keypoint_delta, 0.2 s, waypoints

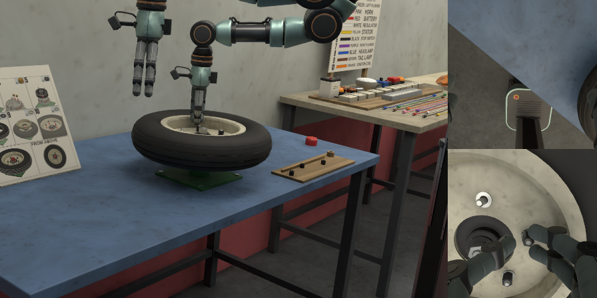R -42 371 1625, 0 100 -1, -4 1 100, 12, tips 0 -15 146, 12 14 147, -12 14 147. L -139 213 1212, 0 100 0, -1 0 100, 126, tips 0 75 145, 12 -74 147, -12 -74 147. Base. Camera 528, 2 27 96, 100 -9 0

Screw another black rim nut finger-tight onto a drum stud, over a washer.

R504499502513501499486501501t500500500i500500500m500500500 L500500500500500499500501499 B501501500
